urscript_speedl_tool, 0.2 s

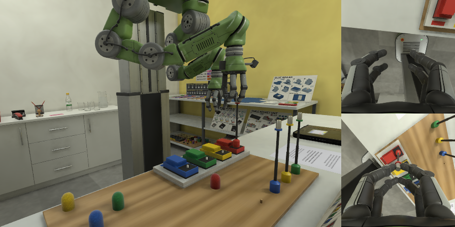R 227 72 725, 0 100 0, 16 0 -99, 6, tips 18 -11 146, 18 12 146, -18 6 145, -18 -5 146. L 225 141 969, 0 100 0, -72 0 -70, 49, tips 18 33 147, 18 -32 147, -18 -32 147, -18 32 147. Base. Camera 1057, -1 17 99, 100 3 0

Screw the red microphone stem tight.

speedl(in_tool([-0.001, -0.006, -0.001, 0.00, 0.00, 0.37]), a=5) # right
rq_move(255) # right
set_thumb([0.000, 0.024, -0.010]) # right
set_index([0.000, -0.034, -0.015]) # right
set_middle([0.000, -0.039, -0.020]) # right
set_ring([0.000, 0.039, -0.020]) # right
speedl(in_tool([0.000, 0.000, 0.000, 0.00, 0.00, 0.00]), a=5) # left
rq_move(155) # left
set_thumb([0.000, 0.000, 0.000]) # left
set_index([0.000, 0.000, 0.000]) # left
set_middle([0.000, 0.000, 0.000]) # left
set_ring([0.000, 0.000, 0.000]) # left
set_base([0.000, 0.000, 0.00])
